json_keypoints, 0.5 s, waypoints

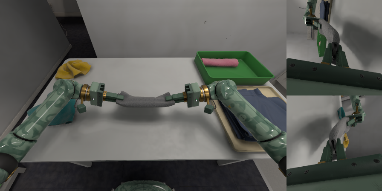R 473 -112 113, 1 95 -32, -2 32 95, 11. L 478 100 112, 1 -95 -32, 4 32 -95, 12. Base. Head 0 52. Camera 186 0 512, 61 0 -79, 0 -100 0
{"right": {"points": [471.7, -225.6, 150.4, 473.0, -116.7, 97.7, 472.3, -106.9, 127.3]}, "left": {"points": [476.5, 213.7, 150.4, 478.7, 105.0, 97.1, 477.5, 94.9, 127.1]}, "base": [0.0, 0.0, 0.000], "head": [-0.001, 0.909]}

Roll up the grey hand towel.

{"right": {"points": [476.8, -225.1, 153.8, 481.7, -117.2, 99.8, 471.9, -108.2, 123.8]}, "left": {"points": [483.1, 214.2, 154.3, 487.8, 106.4, 100.0, 478.1, 97.7, 122.8]}, "base": [-0.2, -0.5, -0.001]}
